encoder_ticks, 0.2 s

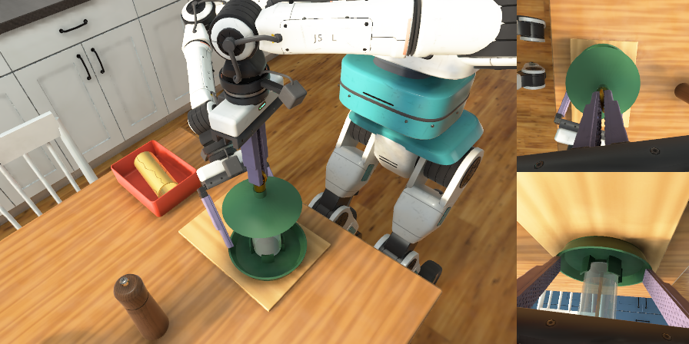R joints 79 41 -101 94 -69 32 -43, 506 -25 798, 15 70 -69, -98 20 -1, 128. L joints 116 6 -107 66 119 -88 161, 514 14 992, 0 0 -100, 97 25 0, 6. Torso joints 298. Base. Camera 787 379 1450, -43 -57 -70, -74 67 -9
2949,2516,894,3123,1259,2416,1560,128,3364,2113,826,2803,3403,1047,3878,6,298,0,0,2048

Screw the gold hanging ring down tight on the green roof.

2948,2511,887,3118,1254,2417,1566,128,3351,2117,848,2804,3381,1036,3703,0,297,0,0,2048
